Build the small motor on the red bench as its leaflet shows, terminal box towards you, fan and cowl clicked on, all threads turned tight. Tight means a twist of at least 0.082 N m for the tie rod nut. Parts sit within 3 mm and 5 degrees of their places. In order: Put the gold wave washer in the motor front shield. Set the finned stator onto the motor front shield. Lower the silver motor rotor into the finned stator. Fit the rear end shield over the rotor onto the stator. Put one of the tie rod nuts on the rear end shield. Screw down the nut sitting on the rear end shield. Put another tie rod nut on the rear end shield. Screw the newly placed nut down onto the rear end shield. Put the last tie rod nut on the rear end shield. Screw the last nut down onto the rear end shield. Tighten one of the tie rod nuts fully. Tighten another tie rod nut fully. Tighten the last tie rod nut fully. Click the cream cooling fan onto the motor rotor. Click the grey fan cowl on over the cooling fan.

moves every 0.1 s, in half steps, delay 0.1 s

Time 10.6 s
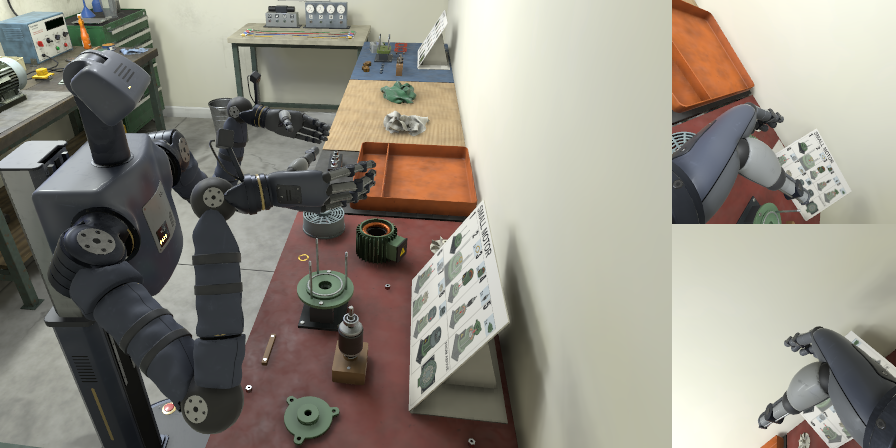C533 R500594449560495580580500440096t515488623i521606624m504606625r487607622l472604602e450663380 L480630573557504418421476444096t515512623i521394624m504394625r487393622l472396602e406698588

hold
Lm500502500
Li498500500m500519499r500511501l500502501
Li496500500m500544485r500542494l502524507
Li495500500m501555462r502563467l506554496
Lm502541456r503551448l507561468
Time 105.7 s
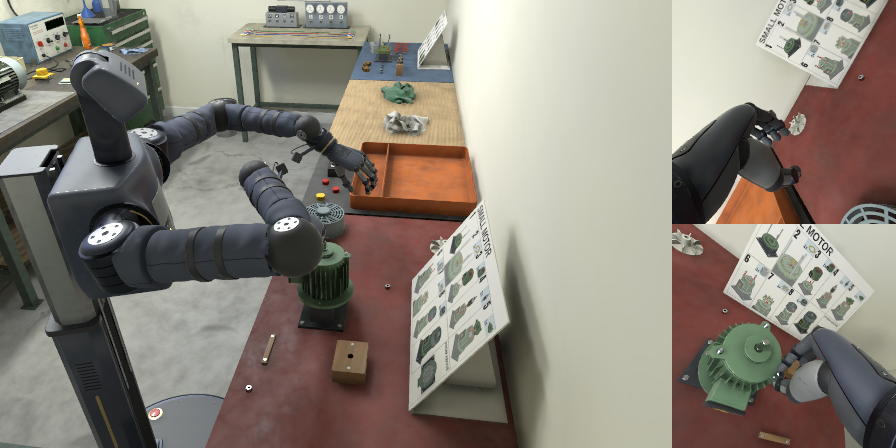C533 R483671486500600500595500470000t515536624i516558626m506544564r490541557l478541552e481616416 L514674571535593507421525556046t515484624i521423626m504422625r487422622l472420609e409638620

R498498500500558500500m500501499r500502499l500501499e483424556
R498498500500556500500e480432551
R498498500500552500500e479442547
R498498500500544500500e480454539
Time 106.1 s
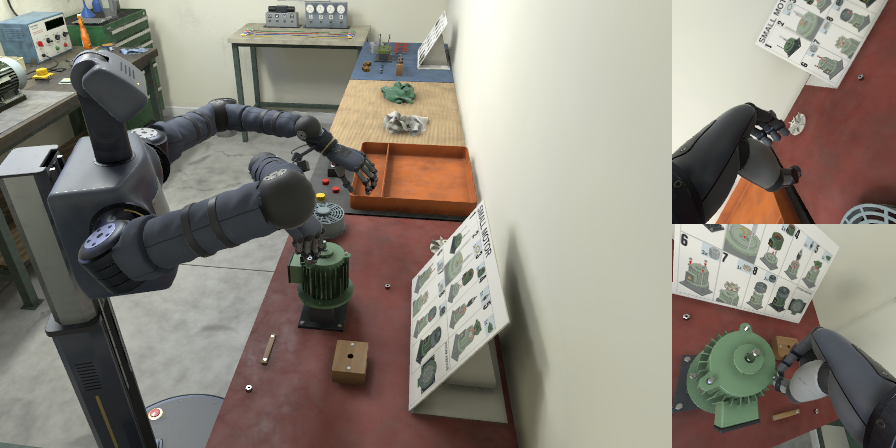C533 R483671486500600500575500434000t515536624i516558626m506545562r490543556l478542550e479601427 L514675571535593507421525556046t515484624i521423626m504422625r487422622l472420609e410638620

R498498500500534500500e482462531
R498498500500522500500
R498498500500510500500e494488509
hold
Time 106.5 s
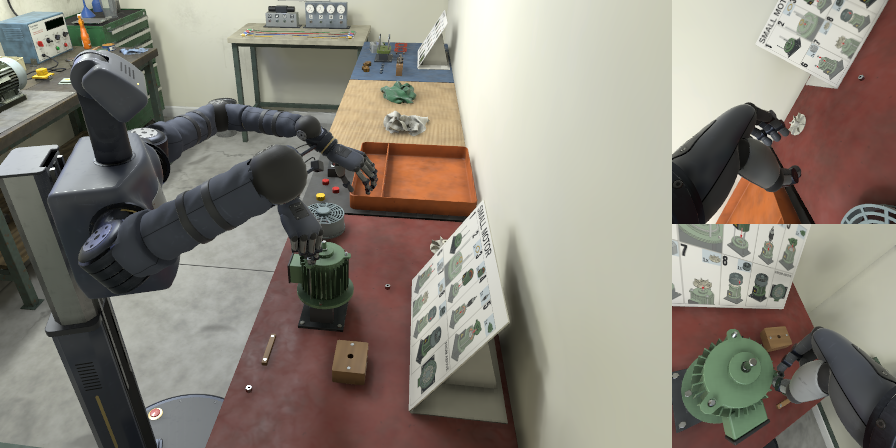C533 R483671486500600500558500419001t515536624i516558626m506545562r490543556l478542550e475593434 L514674571535593507421525556046t515484624i521423626m504422625r487422622l472420609e410638620

hold
hold
Rt501505499i500494499
Rt500499500i500499500
Rt500498500i500501500
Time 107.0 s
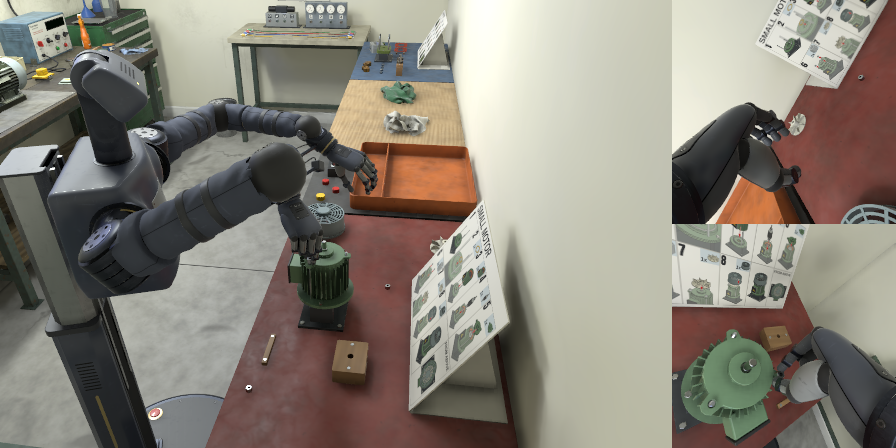C533 R483671486500600500558500418001t515536625i516559626m506545562r490543556l478542550e475592434 L514674571535593507421525556046t515484624i521423626m504422625r487422622l472420609e409638620

Rt500497500i500503500
Rt500496500i500504499
hold
Rm500500502r500499502l500499501
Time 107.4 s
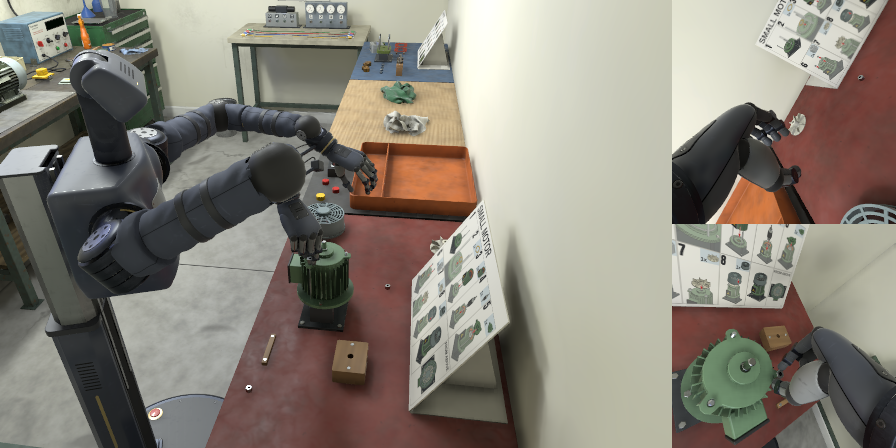C533 R483671486500600500558500419007t515532625i516562626m506545562r490543556l478542550e475592434 L514674571535593507421525556046t515484624i521423626m504422625r487422622l472420609e409638620

Ri499501500m500499505r500498503l500499503
Ri499500500m500499504r500498507l501498506
Rm500499507r500500505l500499504
Rm500500505r500499503l500500502
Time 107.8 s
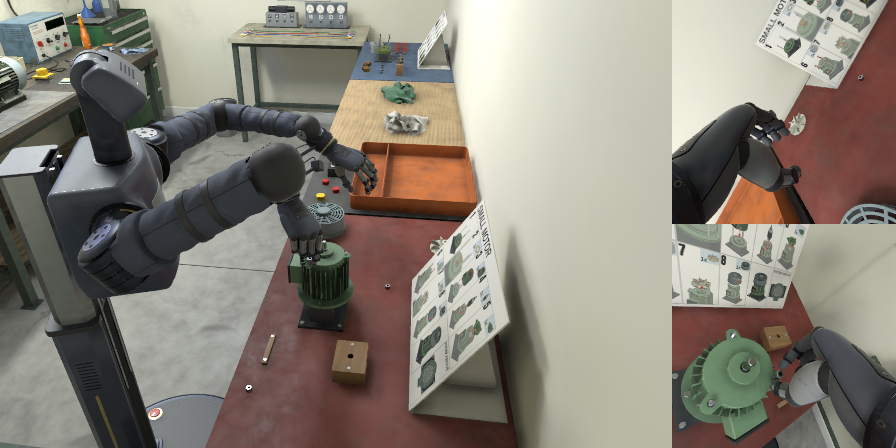C533 R483671486500600500558500419008t515531625i515564626m506544567r490541561l478540555e475592434 L514674571535593507421525556046t515484624i521423626m504422625r487422622l472420609e409638620

R500502500i500499500r500500502l500500502
R503502507m500500502r500500502
R509502516m500500502r500500502
R503502517m500500502r500500502l501500502
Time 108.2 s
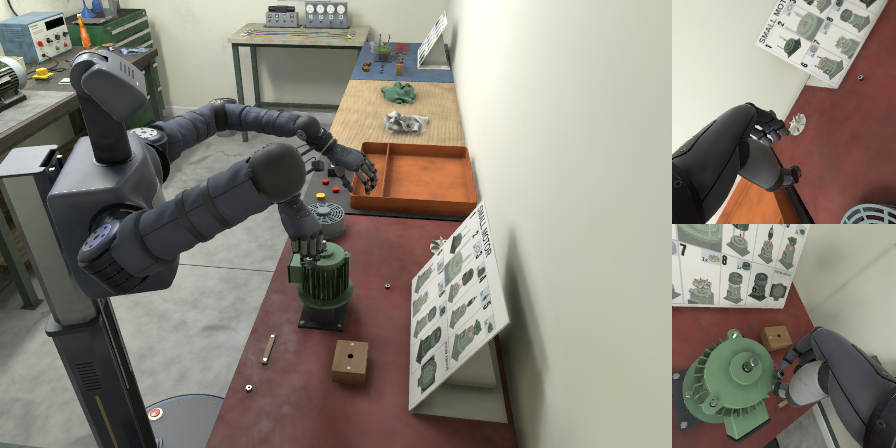C533 R483672487500600500558500418008t515531625i515563626m506543571r490541564l478540557e475592435 L514674571535593507421525556046t515484624i521423626m504422625r487422622l472420609e409638620

R486500510m500500502
R474500495m500500502r500499501
R471500482r500499501l500499501
R479500474i500494499e493488482
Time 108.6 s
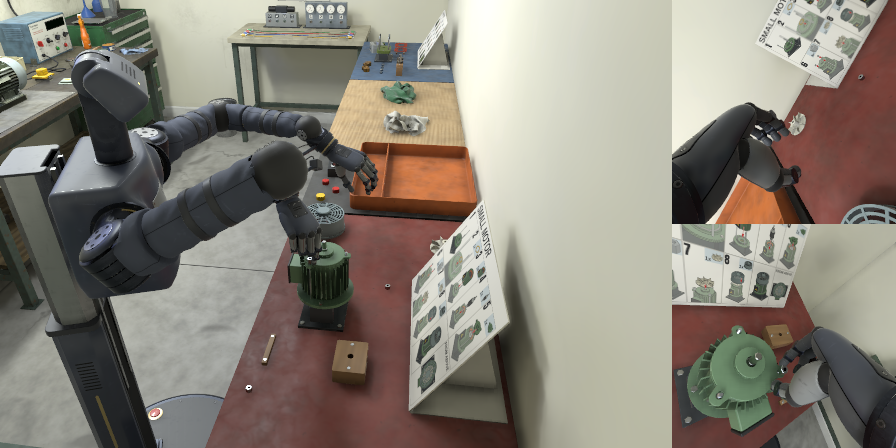C533 R481672488500600500558500419010t515531625i515569627m506543574r490541566l479540559e475592437 L515675571535593507421525556046t515484624i521423626m504422625r487422622l472420609e409638620

R502498470i500492498e486476477
R523498476i500497499e488478479
R530500491i500500499e496492491
R529500508i500502501e501502504
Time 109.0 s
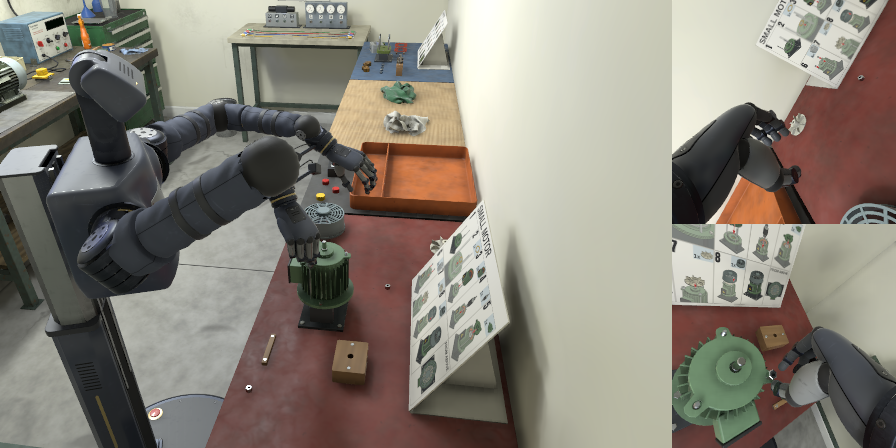C533 R482672483500600500558500419007t514530625i515561625m506543574r490540566l478539560e473589433 L514674571535593507421525556046t515484624i521423626m504422625r487422622l472420609e409638620

R527500519
R517500528t506504499
R498500532t506507499
R477500524t503503499
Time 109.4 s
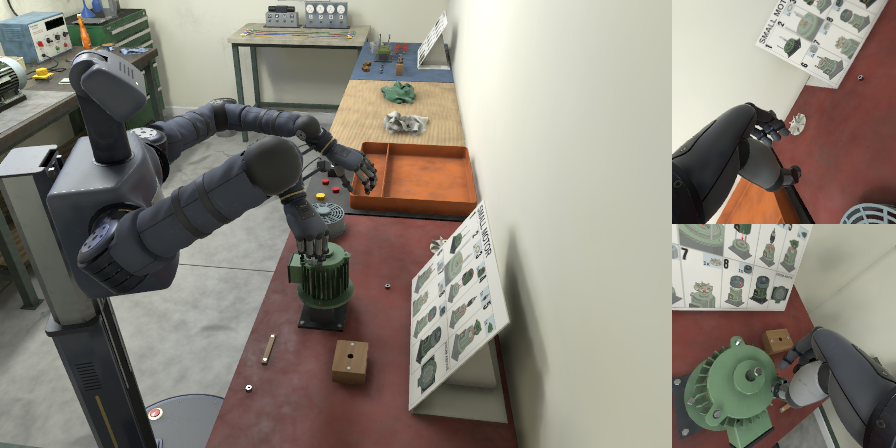C533 R486672487500600500558500419009t515530624i516563626m506543574r490540566l478539560e473590435 L514674571535593507421525556046t515484624i521423626m504422625r487422622l472420609e409638620

R468500506t500501500
R469500490t499499500
R472500478i499499499
R481500472i499494498
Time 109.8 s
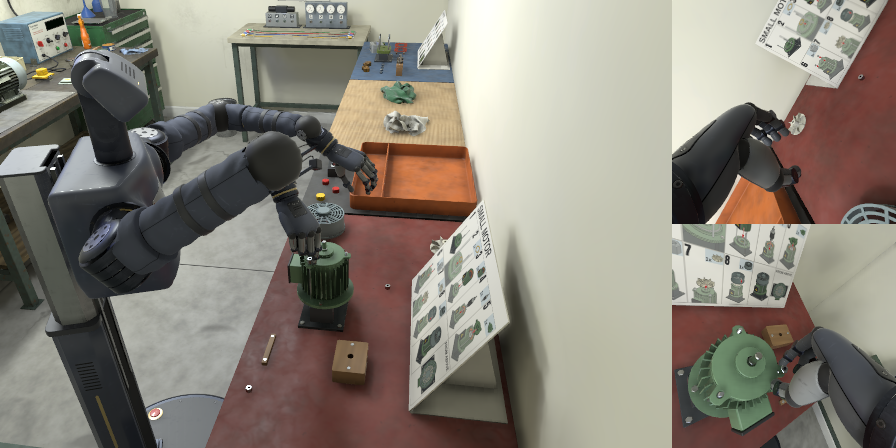C533 R481672488501600500558500419010t516531624i516569627m506543574r490540566l478539560e473589438 L515675571535593507421525556046t515484624i521423626m504422625r487422622l472420609e409638620

R502498470i500492498
R521500475i500497499
R530502491i500499500
R531502508i500501500
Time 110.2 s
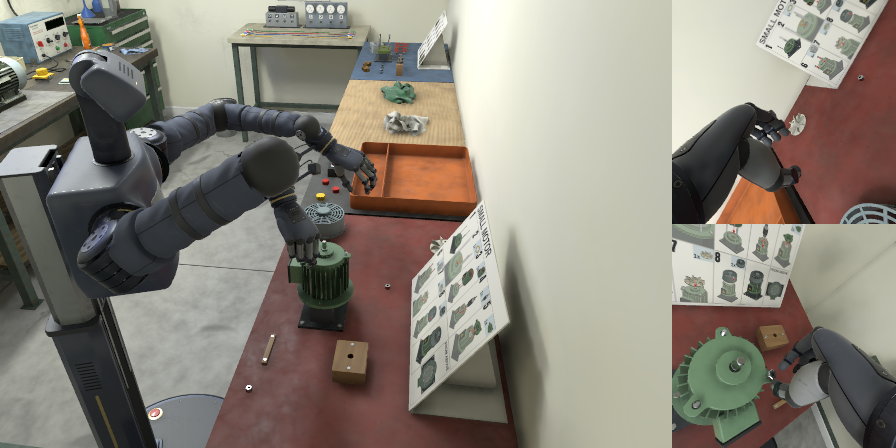C533 R482672483500600500558500419007t515530624i515561625m506543574r490540566l478539560e473589433 L514674571535593507421525556046t515484624i521423626m504422625r487422622l472420609e409638620

R528498522
R517500528t506505500
R496500532
R477502524e494494529
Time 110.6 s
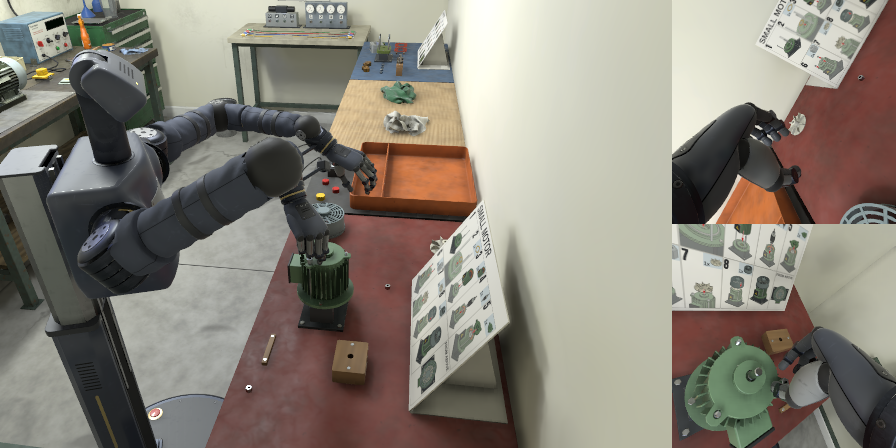C533 R486672487500600500558500419008t515530624i516562625m506543574r490540566l478539560e474590435 L514674571535593507421525556046t515484624i521423626m504422625r487422622l472420609e409638620

R470500507t499500500
R469498490t499499500
R472500478
R477500469
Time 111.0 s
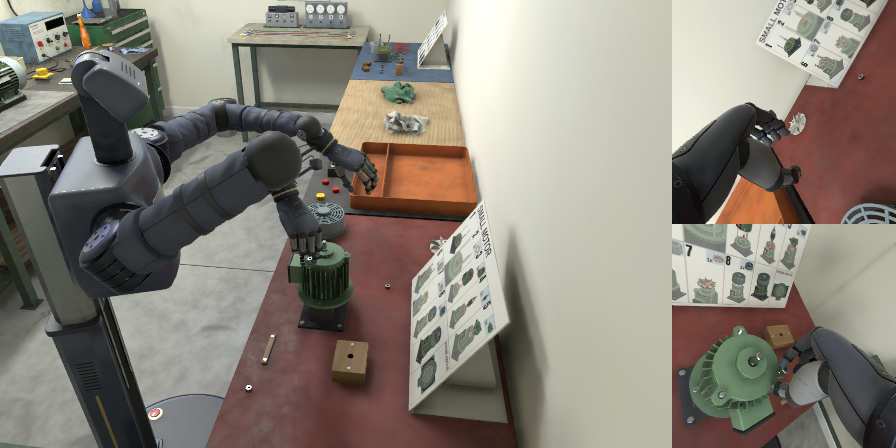C533 R481672488500600500558500419010t515531624i516569626m506543574r490540566l478539560e473589438 L515675571535594507421525556046t515484624i521423626m504422625r487422622l472420609e410638620

R500498467i499493499
R521498475
R530500493i500499500
R531502510
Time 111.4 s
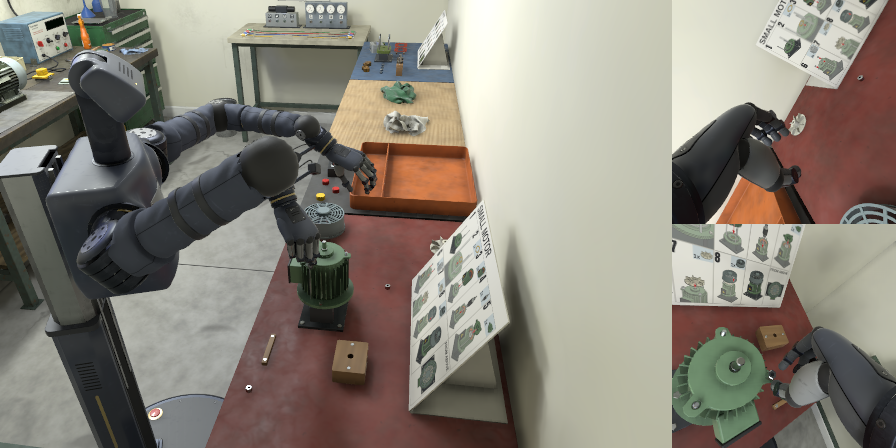C533 R482672483500600500558500419007t515530624i515562625m506543574r490540566l478539560e473589433 L514674571535593507421525556046t515484624i521423626m504422625r487422622l472420609e409638620

R529500520i500501500
R515500527t506505500
R496500532t506507499
R477500524t502503499
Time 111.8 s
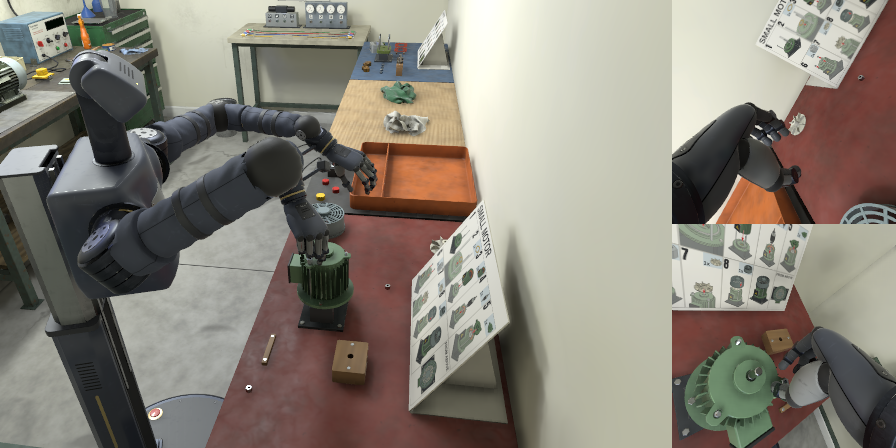C533 R486672487500600500558500419008t515530625i515563625m506543574r490540566l478539560e473590435 L514674571535593507421525556046t515484624i521423626m504422625r487422622l472420609e409638620

R470500507t499500500
R469500490
R472500478
R479500470i499495499e496490479
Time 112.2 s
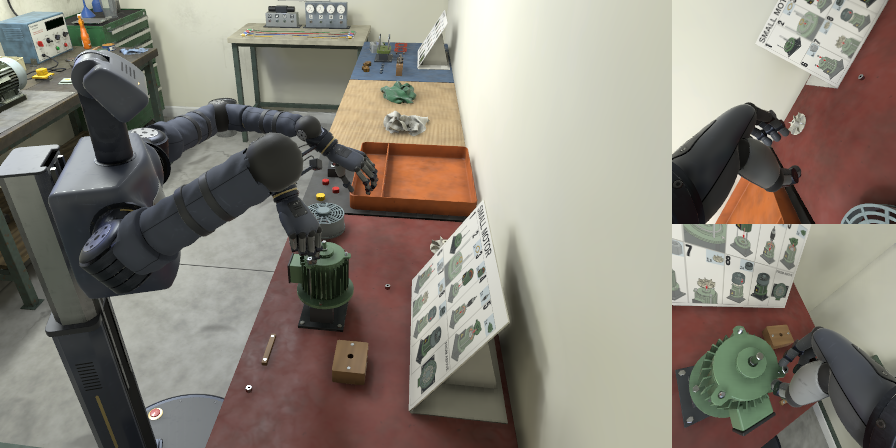C533 R481672488501600500558500419010t515531624i516569626m506543574r490540566l478539560e473590438 L515675571535594507421525556046t515484624i521423626m504422625r487422622l472420609e409638620

R500498467i500492499e497492471
R521498475i500497500
R530502493
R531502510i500501500
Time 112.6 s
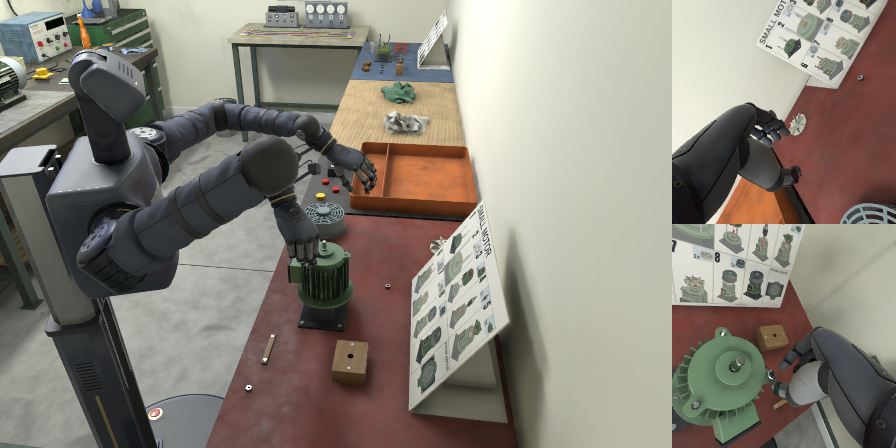C533 R482672483500600500558500419007t514531625i515562626m506543574r490540566l478539560e473588433 L514674571535593507421525556046t515484624i521423626m504422625r487422622l472420609e409638620

R529500520t502501500
R515498527t507504500
R496500532t507506499
R479502525t502503499
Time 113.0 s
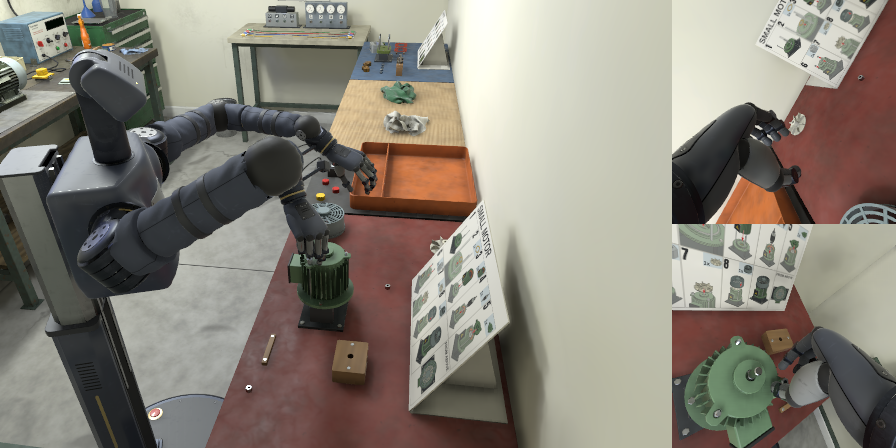C533 R486672487500600500558500419008t515530625i516562625m506543574r490540566l478539560e474590435 L514674571535593507421525556046t515484624i521423626m504422625r487422622l472420609e409638620

R470500507
R470498488t499499500
R472500478
R479500470t499499500i499495499
